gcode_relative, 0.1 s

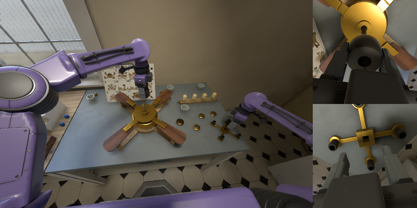R 435 -511 104, 0 -1 -100, 72 -69 0, 61. L 556 23 300, 0 0 -100, -97 24 0, 55. Base. Camera 129 -7 675, 66 -6 -75, -9 -100 0

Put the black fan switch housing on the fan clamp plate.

T2 G91 G1 X0.8 Y1.8 Z-5.7 A0.0 B0.0 C0.0 S44.8
